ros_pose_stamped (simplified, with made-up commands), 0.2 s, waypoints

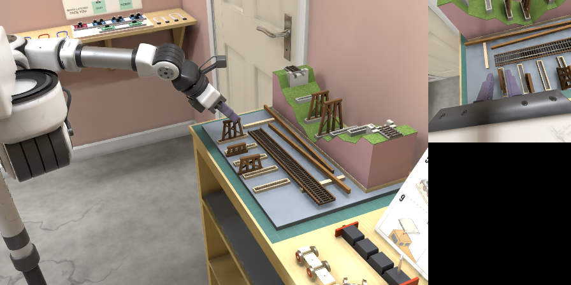R 677 230 89, 65 2 -76, 3 -100 0, 26. Camera 343 -673 589, 26 82 -52, 94 -34 -7
pose: {position: {x: 0.6772, y: 0.2296, z: 0.0893}, orientation: {x: -0.938, y: -0.012, z: -0.345, w: 0.004}}
gripper: {position: 0.0256}

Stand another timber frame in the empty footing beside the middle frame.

pose: {position: {x: 0.6771, y: 0.2301, z: 0.0773}, orientation: {x: -0.938, y: -0.012, z: -0.345, w: 0.004}}
